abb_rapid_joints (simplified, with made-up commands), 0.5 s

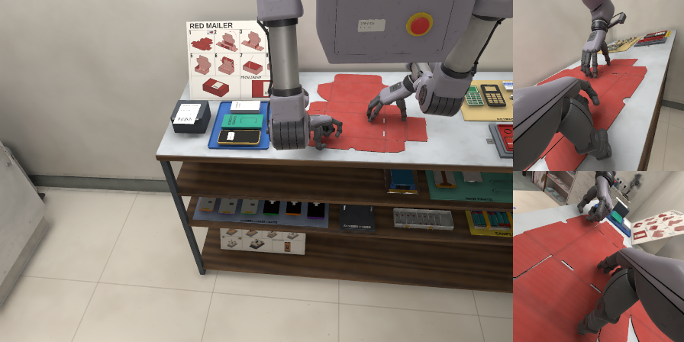R joints 0 -8 83 31 -83 -94, 359 -108 15, 2 3 -100, 0 100 3, 96, tips 15 -10 123, 26 106 124, 5 106 125, -16 107 121, -40 103 103. L joints -28 -4 101 50 -58 -58, 227 91 14, -11 -38 -92, -77 62 -16, 28, tips 15 -16 109, 24 -76 110, 5 -44 74, -11 -40 66, -27 -38 60. Torso joints 673. Base. Camera -864 128 987, 69 15 -71, 12 -99 -9
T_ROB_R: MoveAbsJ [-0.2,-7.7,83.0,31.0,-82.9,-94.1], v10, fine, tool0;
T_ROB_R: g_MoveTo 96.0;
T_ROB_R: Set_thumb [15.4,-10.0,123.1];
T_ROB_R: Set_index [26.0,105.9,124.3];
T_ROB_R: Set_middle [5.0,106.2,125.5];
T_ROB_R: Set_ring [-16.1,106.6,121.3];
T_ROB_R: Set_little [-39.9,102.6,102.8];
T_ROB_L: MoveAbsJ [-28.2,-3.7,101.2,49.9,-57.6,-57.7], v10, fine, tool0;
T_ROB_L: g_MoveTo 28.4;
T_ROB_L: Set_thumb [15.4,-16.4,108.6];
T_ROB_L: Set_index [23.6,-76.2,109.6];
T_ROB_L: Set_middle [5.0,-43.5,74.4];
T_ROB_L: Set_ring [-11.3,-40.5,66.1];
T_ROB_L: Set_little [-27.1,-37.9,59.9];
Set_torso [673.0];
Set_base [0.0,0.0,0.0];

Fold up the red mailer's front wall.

T_ROB_R: MoveAbsJ [-0.1,-8.7,80.6,27.3,-81.7,-94.3], v30, fine, tool0;
T_ROB_R: g_MoveTo 85.7;
T_ROB_R: Set_thumb [14.1,-7.7,123.1];
T_ROB_R: Set_index [25.8,106.3,123.9];
T_ROB_R: Set_middle [5.0,97.2,128.9];
T_ROB_R: Set_ring [-16.4,107.3,121.0];
T_ROB_R: Set_little [-39.8,102.6,102.9];
T_ROB_L: MoveAbsJ [-34.5,-8.9,103.8,38.6,-43.8,-51.0], v100, fine, tool0;
T_ROB_L: g_MoveTo 28.1;
T_ROB_L: Set_thumb [15.5,-16.8,108.7];
T_ROB_L: Set_index [23.5,-76.2,109.7];
T_ROB_L: Set_middle [5.0,-43.5,74.6];
T_ROB_L: Set_ring [-11.3,-40.2,65.4];
T_ROB_L: Set_little [-26.8,-37.5,59.5];
Set_torso [671.7];
